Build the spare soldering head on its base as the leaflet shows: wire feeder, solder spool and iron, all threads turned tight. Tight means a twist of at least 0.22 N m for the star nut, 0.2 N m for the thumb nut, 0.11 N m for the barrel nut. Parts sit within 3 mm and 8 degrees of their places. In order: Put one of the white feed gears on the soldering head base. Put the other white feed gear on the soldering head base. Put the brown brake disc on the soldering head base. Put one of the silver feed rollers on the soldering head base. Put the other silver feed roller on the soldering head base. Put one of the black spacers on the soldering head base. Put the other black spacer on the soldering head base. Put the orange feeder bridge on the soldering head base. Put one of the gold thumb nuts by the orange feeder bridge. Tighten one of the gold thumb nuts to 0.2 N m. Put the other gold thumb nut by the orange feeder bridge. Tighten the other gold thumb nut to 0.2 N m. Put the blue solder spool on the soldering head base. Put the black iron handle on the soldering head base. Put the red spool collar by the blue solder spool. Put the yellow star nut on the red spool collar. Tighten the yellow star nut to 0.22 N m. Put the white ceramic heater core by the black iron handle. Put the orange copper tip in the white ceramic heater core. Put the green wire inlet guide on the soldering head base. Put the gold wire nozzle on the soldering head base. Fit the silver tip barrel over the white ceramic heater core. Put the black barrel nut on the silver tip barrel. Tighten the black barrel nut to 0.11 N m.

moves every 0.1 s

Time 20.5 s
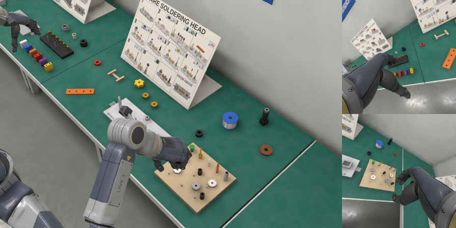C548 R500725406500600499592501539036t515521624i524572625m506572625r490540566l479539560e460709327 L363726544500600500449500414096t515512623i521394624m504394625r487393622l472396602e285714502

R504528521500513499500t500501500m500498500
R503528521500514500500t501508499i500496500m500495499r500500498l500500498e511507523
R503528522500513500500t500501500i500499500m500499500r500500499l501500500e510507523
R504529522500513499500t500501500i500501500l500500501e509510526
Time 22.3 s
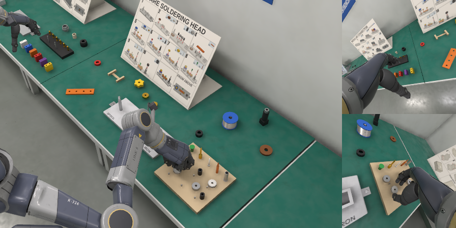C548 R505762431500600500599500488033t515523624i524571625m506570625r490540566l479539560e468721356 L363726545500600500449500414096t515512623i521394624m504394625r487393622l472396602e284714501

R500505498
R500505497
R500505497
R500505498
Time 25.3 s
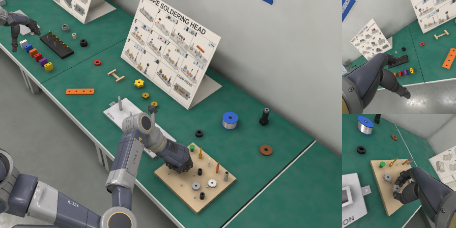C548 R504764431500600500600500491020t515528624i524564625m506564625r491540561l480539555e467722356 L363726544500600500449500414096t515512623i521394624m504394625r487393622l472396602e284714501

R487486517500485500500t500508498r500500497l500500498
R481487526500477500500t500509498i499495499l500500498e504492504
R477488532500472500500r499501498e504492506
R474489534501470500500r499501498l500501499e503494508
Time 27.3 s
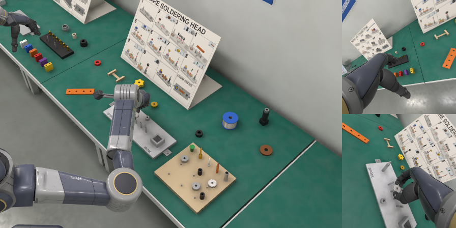C548 R467758482500600500512500599020t515529624i523563625m507564625r490542556l478541551e469716379 L363726545500600500449500414096t515512623i521394624m504394625r487393622l472396602e284714501

R500499499
hold
R500498498
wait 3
R500500498
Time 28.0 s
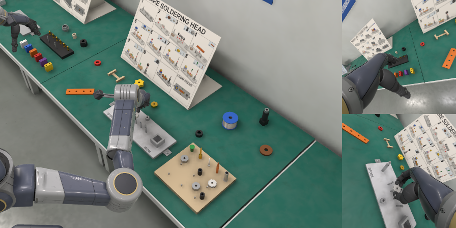C548 R467758482500600500512500599020t515529624i523563625m507564625r490542556l478541551e469716379 L363726545500600500449500414096t515512623i521394624m504394625r487393622l472396602e284714501

R500501498
R500503498
R500504498
R500505498
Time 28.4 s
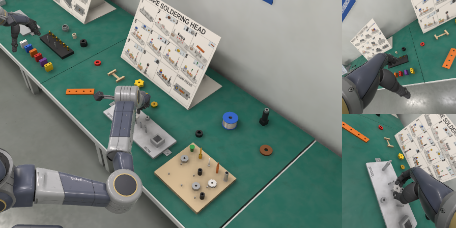C548 R468759482500600500512500599020t515529624i523563625m507564625r490542556l478541551e469717378 L363726545500600500449500414096t515512623i521394624m504394625r487393622l472396602e284714501

R500505499
R500505499
R499505499
R500504499
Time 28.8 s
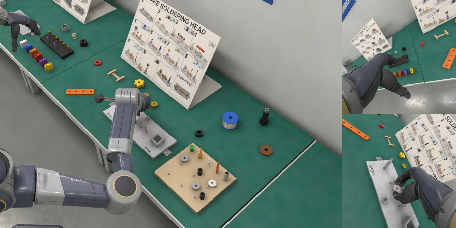C548 R467762482500600500512500599020t515529624i523563625m507564625r490542556l478541551e468718378 L363726545500600500449500414096t515512623i521394624m504394625r487393622l472396602e284714501

R500504499
R500505499
R500505499
R499504499
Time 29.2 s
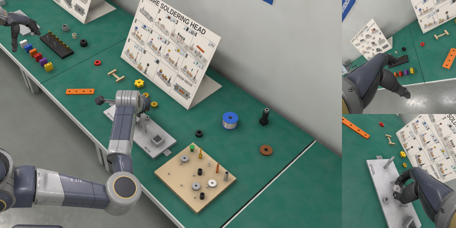C548 R468764482500600500512500599020t515529624i523563625m507564625r490542556l478541551e468719378 L363726545500600500449500414096t515512623i521394624m504394625r487393622l472396602e284714501

R499504499
R500505499
R500505498
R499504498
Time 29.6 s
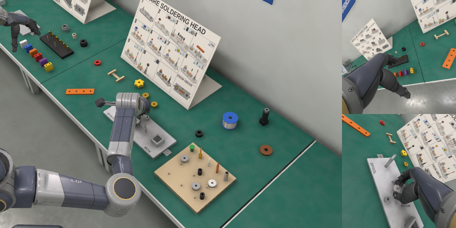C548 R468766482500600500512500599020t515529624i523563625m507564625r490542556l478541551e467721378 L363726545500600500449500414096t515512623i521394624m504394625r487393622l472396602e284714501

R500504499
R500503499
hold
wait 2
Rt502508498i500496499l500501500
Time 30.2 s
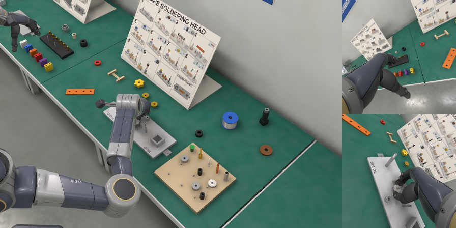C548 R468767482500600500512500599020t515529624i523563625m507564625r490542556l478541551e467721378 L363726545500600500449500414096t515512623i521394624m504394625r487393622l472396602e284714501

Rt501503500i500499500m500498500l500501500
Rt500499500i500501500m500501500l500499500
Rt499498500i500502500m500502500l500499500
Rt500497500i500503500m500504500
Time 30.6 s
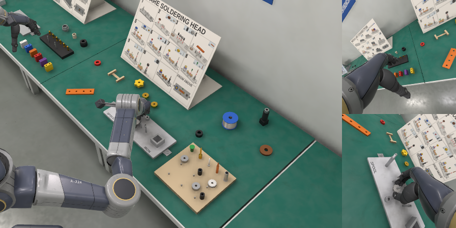C548 R467767482500600500512500599023t515527624i524565625m507565625r490542556l478541551e467721378 L363726545500600500449500414096t515512623i521394624m504394625r487393622l472396602e284714501

Rt500496500i500504500m500505500
Rt500496500
Rt500496500m500502500
hold
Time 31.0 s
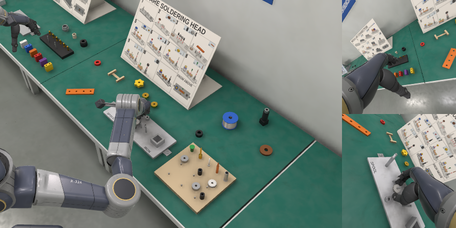C548 R468767482500600500512500599032t515522624i524568625m507569625r490542556l478541551e467721378 L363726545500600500449500414096t515512623i521394624m504394625r487393622l472396602e284714501

Rt500498500i500501500
Rt500499500
Rt500501500i499501500
R500498499t500501500
R500490499
R500480499t500501500i500501500m500501500r500499502l501500501e505488502
R501475497500502501500i501501500r500497503l501499503e506485500
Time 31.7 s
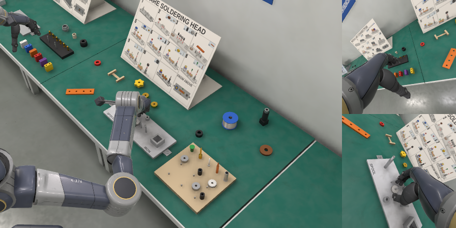C548 R468763482500600500512500599032t515523624i523569625m507570625r490542557l478541551e468719378 L363726545500600500449500414096t515512623i521394624m504394625r487393622l472396602e284714501

R505475493500505501500i501501500r500498506
R515480483500512500500r500499504l501499506
R525487473500520500500t500499500r500500503
R532493467500526500500r500500502
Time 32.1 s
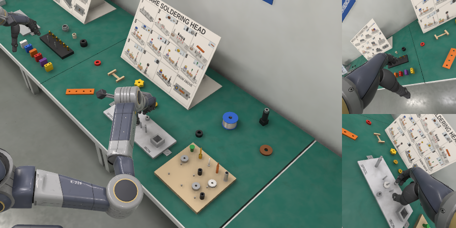C548 R474755475500600500530500595032t515523624i524570625m507570625r490540562l479539557e470715372 L363726545500600500449500414096t515512623i521394624m504394625r487393622l472396602e284714501

R534497465500528500500r500500502l500500502e501498476
R534499464500528500500r500500502e500498478
R535499464500529500500r500500502l500500501e499500481
R535500464499529500500r500500502e499499485
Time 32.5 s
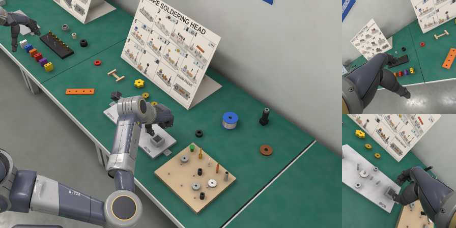C548 R490754460500600501569500573033t515523624i524570625m507570625r490540564l479539559e470715362 L363726544500600500449500414096t515512623i521394624m504394625r487393622l472396602e284714501

R534499464499529500500e499499488
R534499464500529500500e499499490
R534500464500528500500e499500492
R535499464499528500500e500498495
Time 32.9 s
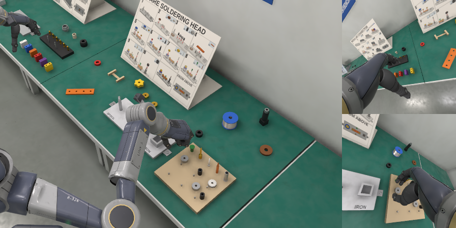C548 R506754444499600501593500536033t515523624i524570625m507570625r490540566l479539559e470715356 L363726544500600500449500414096t515512623i521394624m504394625r487393622l472396602e284714501

R535500464499529500500e501497498
R535500464500529499500e501497500
R534501464500528499500e501497502
R533505465499528500500e501498505
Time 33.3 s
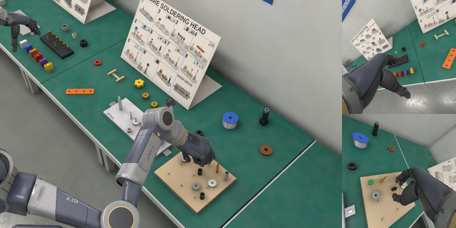C548 R522754428500600501600500492033t515523624i524570625m507570625r490540566l479539559e470714355 L363726545500600500449500414096t515512623i521394624m504394625r487393622l472396602e284714501

R530511468499526500500e501500508
R522516477500518500500
R512518487500510500500
R504511494500505499500
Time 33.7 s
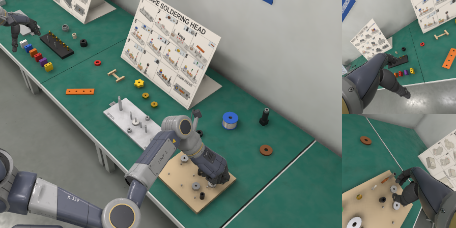C548 R532761418499600501593501464033t515523624i524570625m507570625r490540566l479539559e470716358 L363726544500600500449500414096t515512623i521394624m504394625r487393622l472396602e284714501

R501503498
hold
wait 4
R499499500
hold
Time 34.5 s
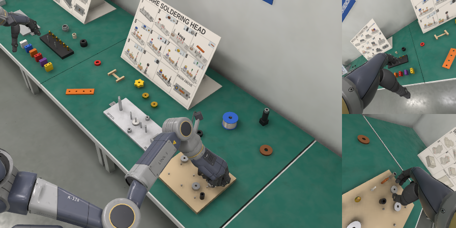C548 R533762418500600501593500462033t515523624i524570625m507570625r490540566l479539559e470716358 L363726544500600500449500414096t515512623i521394624m504394625r487393622l472396602e284714501

hold
R499500499
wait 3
R499499499499500501500
hold
R500499500500500500500
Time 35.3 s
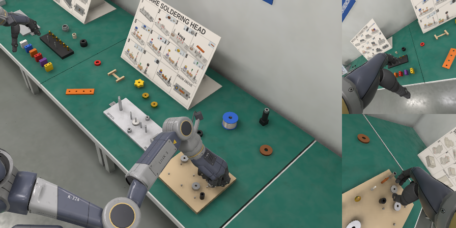C548 R533762418499600500593500462033t515523624i524570625m507570625r490540566l479539559e470716358 L363726544500600500449500414096t515512623i521394624m504394625r487393622l472396602e284714501

hold
R499499499
R499501499
R500503499
R500504499
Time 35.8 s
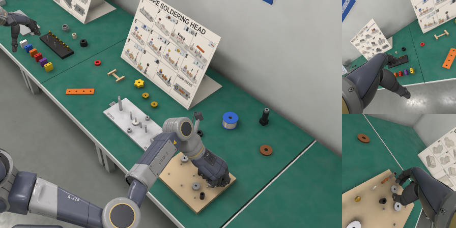C548 R533763418500600500593500462033t515523624i524570625m507570625r490540566l479539559e470716358 L363726544500600500449500414096t515512623i521394624m504394625r487393622l472396602e284714501

R500505499500500499500
R500505499
R499505499
R499505499
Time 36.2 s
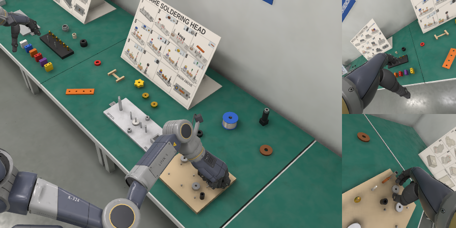C548 R533765418500600500593500462033t515523624i524570625m507570625r490540566l479539559e469718358 L363726544500600500449500414096t515512623i521394624m504394625r487393622l472396602e284714501

R499505499
R500504499
R500504499
R499504499
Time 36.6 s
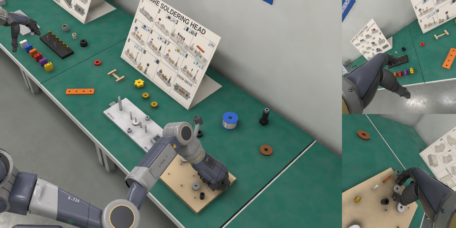C548 R533767417501600500593499462033t515523624i524570625m507570625r490540566l479539559e469719358 L363726544500600500449500414096t515512623i521394624m504394625r487393622l472396602e284714501

R499499499m500501500
Rt500500501
hold
hold
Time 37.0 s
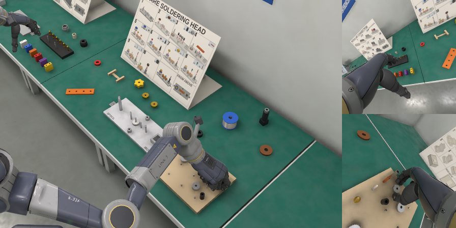C548 R533767417500600500593500462033t515523625i524570625m507571625r490540566l479539559e469719358 L363726544500600500449500414096t515512623i521394624m504394625r487393622l472396602e284714501

hold
hold
R499500500501499500500t500506500i500495500m500495500
hold
R499500499500500500500t500506500m500495500
